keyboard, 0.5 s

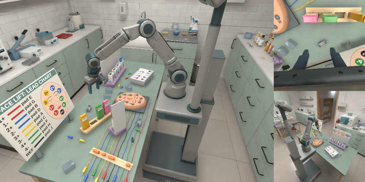R -287 615 884, -14 98 10, -57 0 -82, 55. Base. Camera 831, -1 58 81, 100 1 0

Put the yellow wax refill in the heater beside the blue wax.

> a35 f25 s124 e4
